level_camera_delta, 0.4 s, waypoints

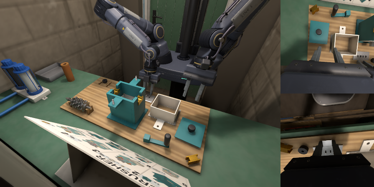R 35 487 613, -8 99 -15, 88 0 -47, 32. L 205 368 429, -21 94 -28, -88 -6 47, 40. Camera 513, -1 63 77, 100 2 0

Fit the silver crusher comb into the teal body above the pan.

R496460492500499500498 L501500499501500501500
